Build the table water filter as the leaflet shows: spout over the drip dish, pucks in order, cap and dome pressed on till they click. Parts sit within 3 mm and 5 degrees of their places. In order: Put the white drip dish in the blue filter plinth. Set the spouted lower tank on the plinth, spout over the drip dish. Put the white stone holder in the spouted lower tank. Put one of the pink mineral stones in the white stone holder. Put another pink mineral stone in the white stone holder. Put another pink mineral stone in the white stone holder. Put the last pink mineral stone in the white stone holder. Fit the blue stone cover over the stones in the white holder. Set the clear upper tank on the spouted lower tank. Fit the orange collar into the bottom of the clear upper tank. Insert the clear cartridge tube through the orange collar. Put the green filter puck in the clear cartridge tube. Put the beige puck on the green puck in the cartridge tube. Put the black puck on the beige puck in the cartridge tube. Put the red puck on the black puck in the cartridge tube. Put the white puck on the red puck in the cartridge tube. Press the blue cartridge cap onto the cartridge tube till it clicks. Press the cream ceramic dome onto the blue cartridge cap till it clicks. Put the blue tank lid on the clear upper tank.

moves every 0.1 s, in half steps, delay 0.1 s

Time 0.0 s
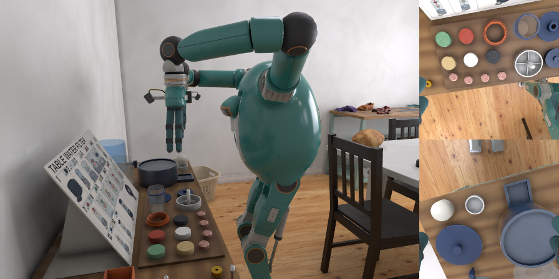C513 R466553549500600500499500400126t500425646i512574647m488574647e474505622 L475544432499600500501500600126t500575645i512426647m488426647e548480417

hold
B499503505
B495509516
B490517530
B485524542
B483528549
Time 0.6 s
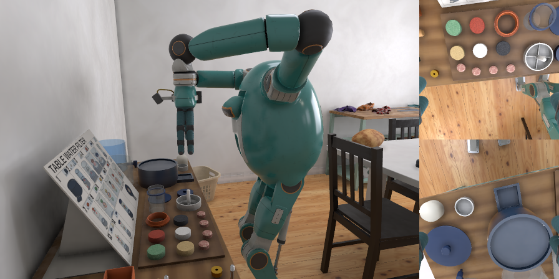C513 R470553536500600500507500400126t500425646i512574647m488574647e472505609 L488544420500600500493500600126t500575645i512426647m488426647e563480410

B483528548
B486523541
B490516529
B495508515
hold
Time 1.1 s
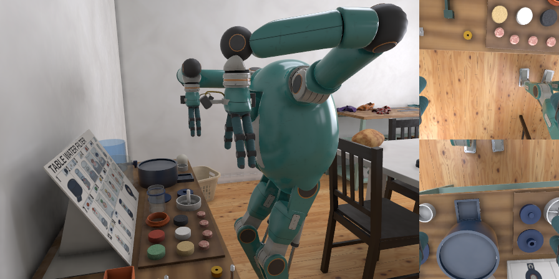C513 R481553513500600500520500402126t500425646i512574647m488574647e473505586 L514544400499600500480500598126t500575645i512426647m488426647e588479401

hold
hold
hold
hold
R500506500 L500506500e496498502
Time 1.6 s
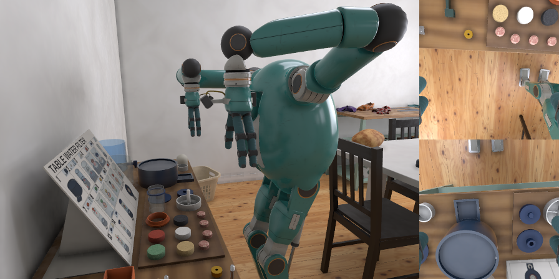C513 R480553514500600500520500402126t500425646i512574647m488574647e472505587 L513544401499600500481500598126t500575645i512426647m488426647e588480401

R498522501501500497500e487534496 L497520499501500497500e486480512
R498540501502500495500e473566491 L496538500500500496500e474460529
R500554500e465584489 L496550500501500497500e467458537
R500554500500500500500e468582490 L497552499500500500500e473476536
R500546500e472572490 L499544498e481494530
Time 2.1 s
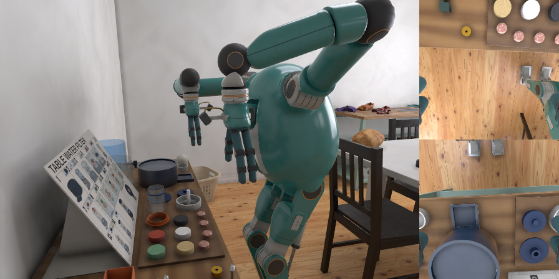C513 R480565514503600501520500402126t500425646i512574647m488574647e466521585 L513556401503600500481500598126t500575645i512426647m488426647e582474407

R502538499e475562490 L502538499e489506526
R500532500e478554489 L502532499e492512524
R500530500e481554489 L501532502e496520522
R500532500499500503500e483554489 L500532500499500503500e498526519
R500534500e486552489 L500534500e501530515
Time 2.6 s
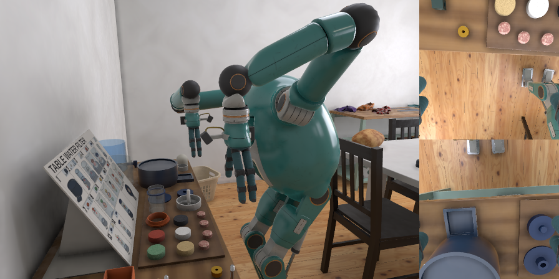C513 R480575514502600500520500402126t500425646i512574647m488574647e460538582 L513566401501600500481500598126t500575645i512426647m488426647e580478413

R500532500499500503500e486548489 L502532499501500502500e503532514
R500522500e487544488 L500524500501500502500e507534514
R500508500501500502500e492526488 L500510500499500503500e510526511
R500500500501500502500 L500498500e508510503
R500498500
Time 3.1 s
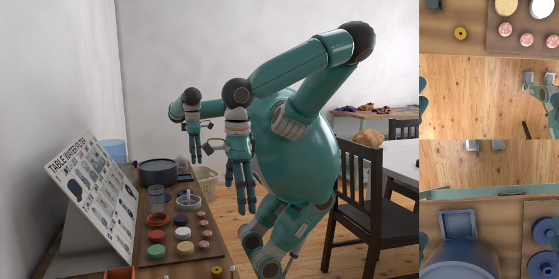C513 R480579514500600500520500402126t500425646i512574647m488574647e458546580 L513570401499600500481500598126t500575645i512426647m488426647e582485416

hold
hold
R497496511500498500500t500501500i500499500m500499500e497486515
R491492522500496500500t500510500i500490500m500490500e494468532
R486498539500494500500t500512500i500488500m500488500e494458555
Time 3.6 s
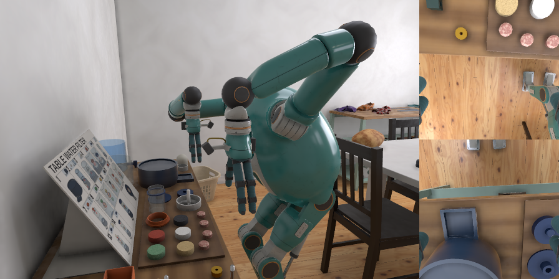C513 R479578516499600500522500402125t500428646i512570647m488570647e457543583 L513570401499600500481500598126t500575645i512426647m488426647e582485415

R481510550500492500500t500511499i500489499m500489499e498458571
R479518556499490498500t500508499i500490499m500490499e502468575
R479522556499490498500t500506500i500489500m500489500e506490569
R480526553500492500500t500506500i500488500m500488500
R480526553500492500500t500506500i500488500m500488500
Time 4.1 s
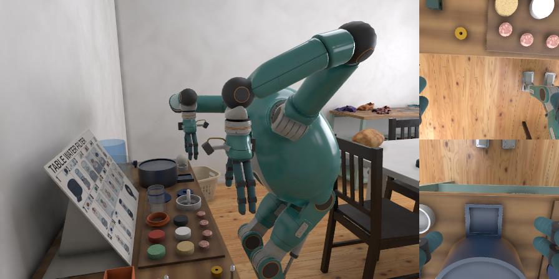C513 R474583530500600500529500404092t500443646i512551647m488551647e458537602 L513570401499600500481500598126t500575645i512426647m488426647e582485415

R480526553502492499500t500507500i500488500m500488500
R480528553502492499500t500508500i500495500m500495500
R479528551500492500500t500509500i500495500m500495500
R479526551500490500500t500509500i500496500m500496500
R480526553500490500500t500509500i500496500m500496500
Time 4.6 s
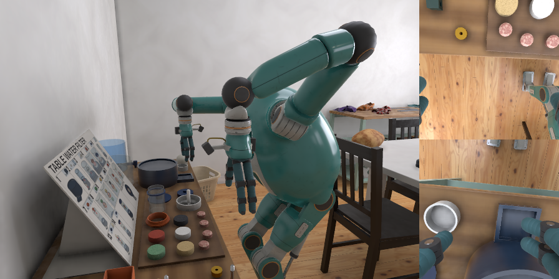C513 R469590544500600500537500407068t500455646i512540647m488540647e463541618 L513570401499600500481500598126t500575645i512426647m488426647e582485415

R482528552500492500500t500504500i500494500m500494500
R481528550500492500500t500502500i500499500m500499500
R481526550500492500500t500507499i500495499m500495499
R483520542500494500500t500502500i500501500m500501500
R489516531500496500500
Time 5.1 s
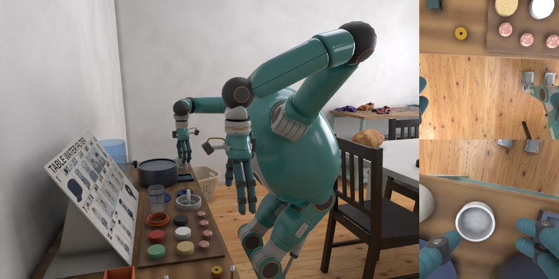C513 R464597558500600500544500410055t500463645i512535646m488535646e470542632 L513570401499600500481500598126t500575645i512426647m488426647e582485415

R493510517
hold
hold
hold
R499506498t500503500i500498500m500498500
R497514499t500506499i500495499m500495499
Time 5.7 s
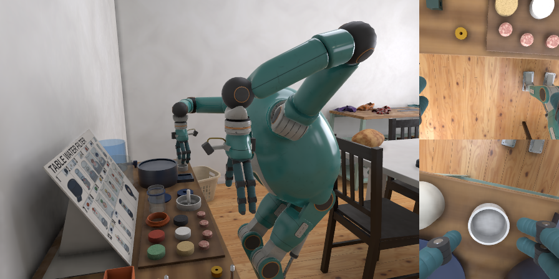C513 R463598560500600500545500410058t500462646i512537647m488537647e471542634 L513570401499600500481500598126t500575645i512426647m488426647e582485415

R498522501t500502500i500498500m500498500
R500526500t500499500i500501500m500501500
R500528500
R500526500
R500516500
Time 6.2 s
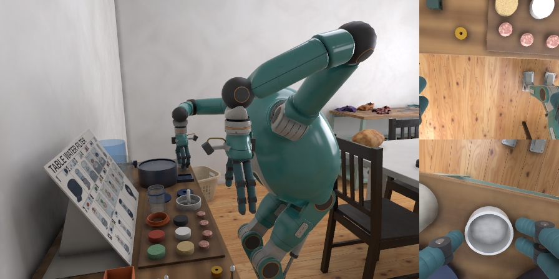C513 R463605560500600500545500410055t500464645i512536646m488536646e472546634 L513570401499600500481500598126t500575645i512426647m488426647e582485415

hold
hold
Rt500504500i500496500m500496500
Rt500505500i500495500m500495500
Rt500505500
Rt500505500i500495500m500495500
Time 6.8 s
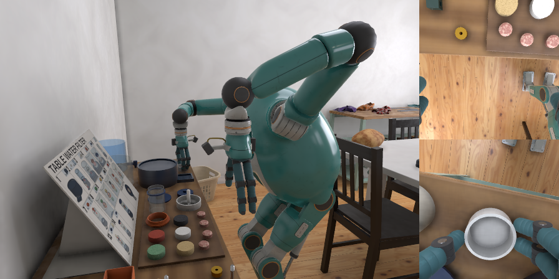C513 R463606560500600500545500410048t500468646i512532647m488532647e472546634 L513570401499600500481500598126t500575645i512426647m488426647e582485415

Rt500502500i500499500m500499500
Rt500506499i500496500m500496500
Rt500510498i500493499m500493499
Rt500512497i500492498m500491498
Rt500512497i500491498m500490498
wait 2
R502478495
R503454487500502500500e490474485
R507432470500506500500e479466468
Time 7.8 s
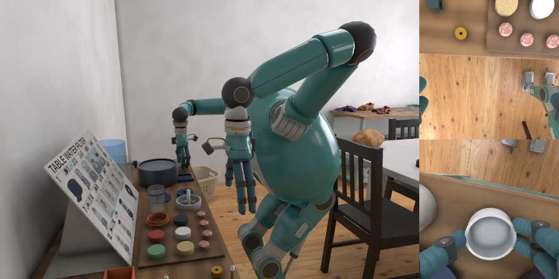C513 R463601559500600500544500410046t500468645i512532646m488532646e471543633 L513570401499600500481500598126t500575645i512426647m488426647e582485415

R509422453500512500500
R513424437500514500500
R515432427500514500500
R516456418502516499500
R518484412502516499500
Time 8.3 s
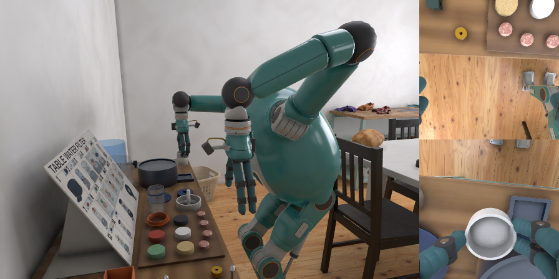C513 R466583542500600500532500405046t500468645i512532646m488532646e461537614 L513570401500600500481500598126t500575645i512426647m488426647e582485415

R517526424500516500500
R512560444498514501500
R506568472498510501500 L501500502
R500556491498506501500
R500532500
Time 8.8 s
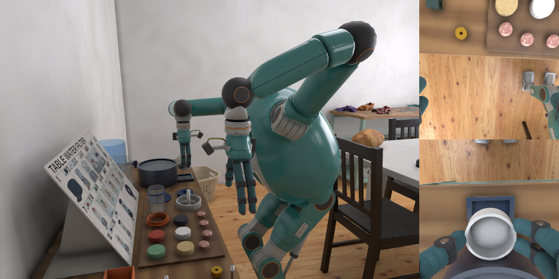C513 R469595529500600500522500402046t500468645i512532646m488532646e459545602 L513570401499600500481500598126t500575645i512426647m488426647e582485415

R501512502500502500500
hold
hold
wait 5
R497508499
R498520496
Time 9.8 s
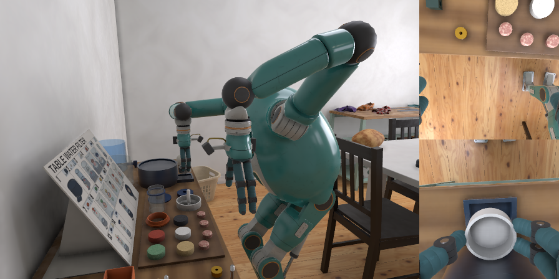C513 R469597529500600500521500402046t500468645i512532646m488532646e459546602 L513570401499600500481500598126t500575645i512426647m488426647e582485415

R499528498
R500532500
R500526500
R500516500t500509498i500493499m500493499
Rt500503500i500498500m500498500
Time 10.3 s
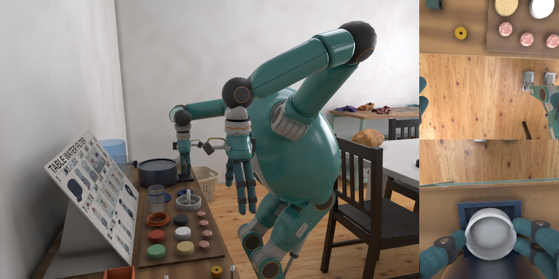C513 R468604529500600500521500402046t500468645i512532646m488532646e459550602 L513570401499600500481500598126t500575645i512426647m488426647e582485415

Rt500499500i500501500m500501500
Rt500498500i500502500m500502500
Rt500497500i500503500m500503500
Rt500496500i500504500m500504500
Rt500495500m500504500
Rt500497500
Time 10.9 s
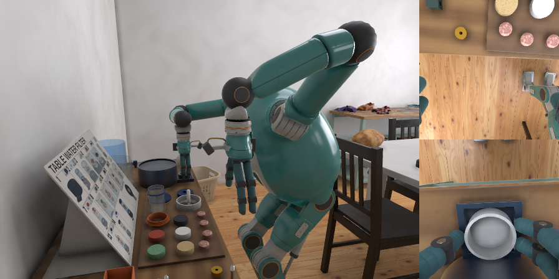C513 R468604529500600500521500402055t500464646i512536647m488536647e459550602 L513570401499600500481500598126t500575645i512426647m488426647e582485415

Rm500501500
Ri500501500
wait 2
R500472500499508498500e497478499
R500440500501518497500t500496500i500504500m500504500
R500410500501528497500t500487500i500513500m500512500
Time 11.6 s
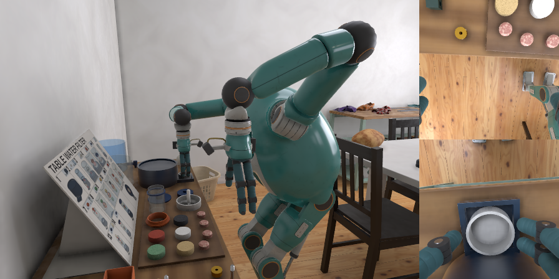C513 R468598529501600500515500401060t500461646i512538647m488538647e459546602 L513570401499600500481500598126t500575645i512426647m488426647e582485415

R500398500500534496500t500485500i500515500m500515500
R498390501502536495500e497434495
R498390501502536495500e502410499
R500388500499536494500e506410504
R498390501499536494500e511418503
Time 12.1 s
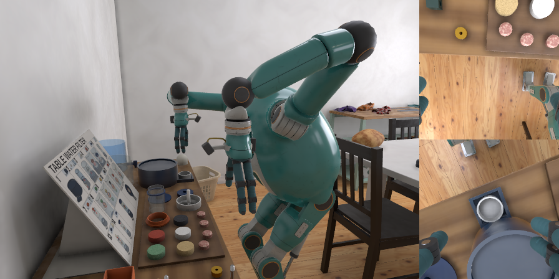C513 R468569529505600499482500402089t500446646i512552647m488552647e459526602 L513570401500600500481500598126t500575645i512426647m488426647e582485415

R495392503499536494500e515418503
R488400504500538496500e518428504
R477416507498538496500e517444507
R468432512497538495500e519452515
R458442515497538495500e518460518
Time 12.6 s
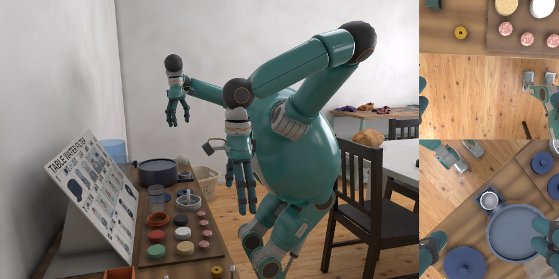C513 R464544530509599495449500414089t500446646i512552647m488553647e463508604 L513570401500600500481500598126t500575645i512426647m488426647e582485415

R449456519497538495500e513476516
R439474522498538496500
R431486524496538497500
R423494526496538497500
R422498527496538497500
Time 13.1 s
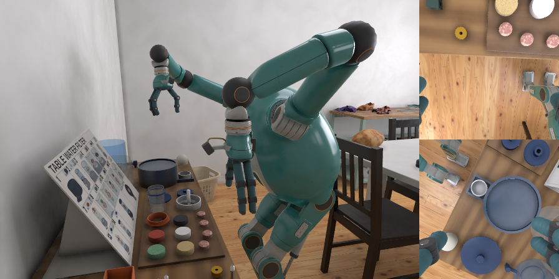C513 R447537537510599488422501438089t500446646i512552647m488553647e465506608 L513570401499600500481500598126t500575645i512426647m488426647e582485415

R421502529495538498500
R422502528496538500500
R420500528496538500500
R422500527496538500500e501496497
R422500528496538500500
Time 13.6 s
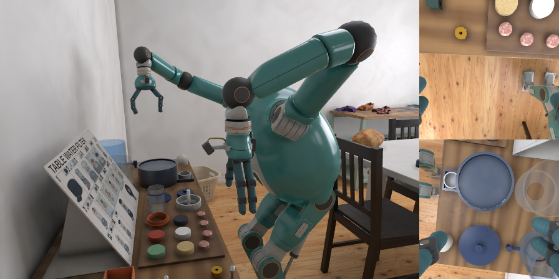C513 R426537544507598481405500469089t500446646i512552647m488553647e465507609 L513570401499600500481500598126t500575645i512426647m488426647e582485415

R422498528496538500500
R423502526496538500500
R425508525496538500500
R430516525494538501500
R434522525495538503500
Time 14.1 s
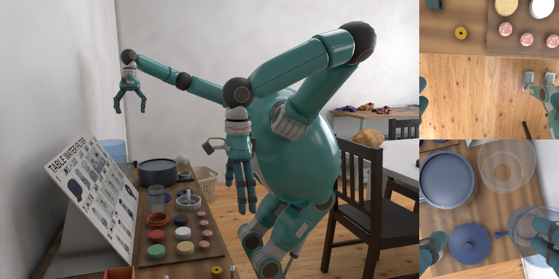C513 R405538552500597475400501504089t500446646i512552647m488553647e463509604 L513570401499600500481500598126t500575645i512426647m488426647e582485416

R438530523495538503500
R442538518495538503500
R446550518496540502500
R450556517496538502500
R453562517495538503500
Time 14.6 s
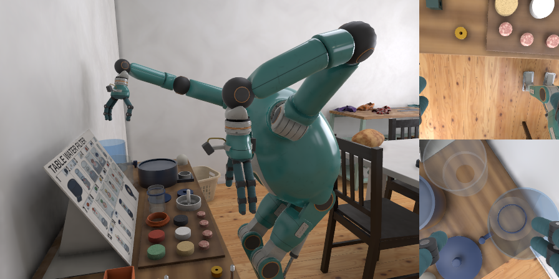C513 R390550557489596473408501539089t500446646i512552647m488553647e461515603 L513570401499600500481500598126t500575645i512426647m488426647e582485416

R456568516496538505500
R456570516496538505500
R459566512496536505500
R465556511496532505500
R473542509497524504500
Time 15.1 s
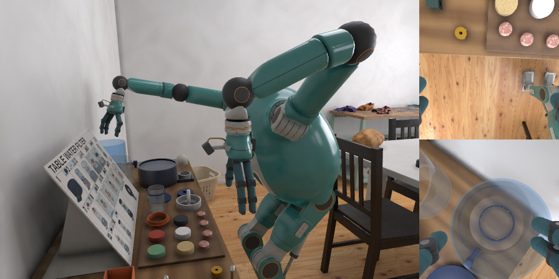C513 R379567561477594475426500568089t500446646i512552647m488553647e460524604 L513570401499600500481500598126t500575645i512426647m488426647e582485416

R485522506498514501500
hold
R500500500
hold
Rt500499500i500501500
Rt500492499i500508499m500508499
Rt500478496i500525496m500525496
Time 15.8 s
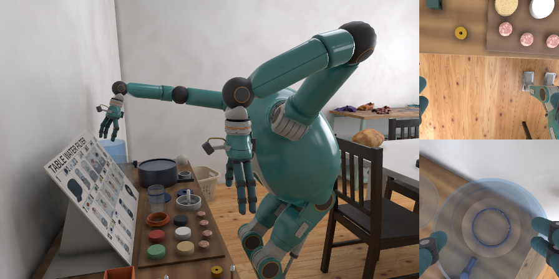C513 R377570562475594476431500572090t500446646i512553647m488553647e459525604 L513570401499600500481500598126t500575645i512426647m488426647e582485416

Rt500462486i500535490m500535490
Rt500463482i500540483m500540483
Rt500475485m500527485
Rt500487491
Ri500505496m500505496
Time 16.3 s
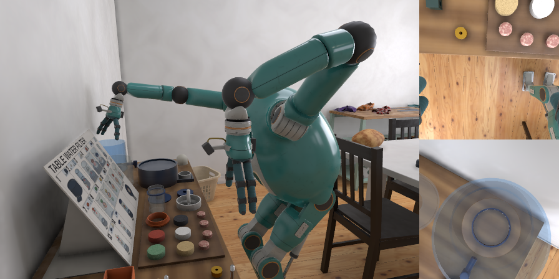C513 R377570562476594476431500572126t500407633i512600631m488599631e459525604 L513570401499600500481500598126t500575645i512426647m488426647e582485416

hold
Rt500500499i500499501m500498502
R501504502t500510508i500489507m500487508
R499508503t500502501i500499501m500499501
R499518503t500500501i500501499m500501499
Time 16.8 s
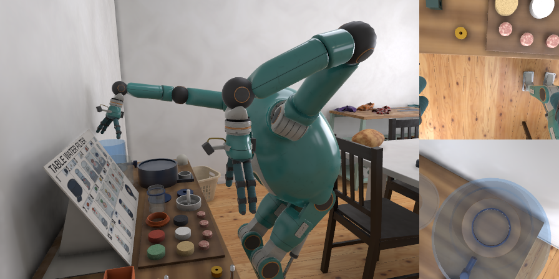C513 R377571562476594476431500572126t500403630i512597633m488595634e459526604 L513570401499600500481500598126t500575645i512426647m488426647e582485416

R500528500t500504503i500497501m500497501
R500534500t500505504i500490506m500496502e502510508
R500534500t500506505i500496502m500495502
R500524500t500504504i500496502m500496503
Rt500499500i500501499m500499500
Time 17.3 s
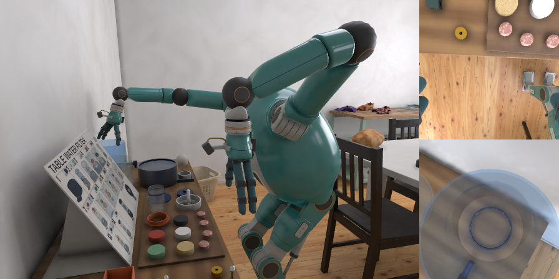C513 R377578562476594476431500572126t500408634i512592635m488593634e459529606 L513570401499600500481500598126t500575645i512426647m488426647e582485416

Rt500507504i500495503m500494503
Rt500504503i500497502m500497502
Rt500512508i500489508m500490508
Rt500511507i500488508m500491507
Rt500505503i500489507m500489507
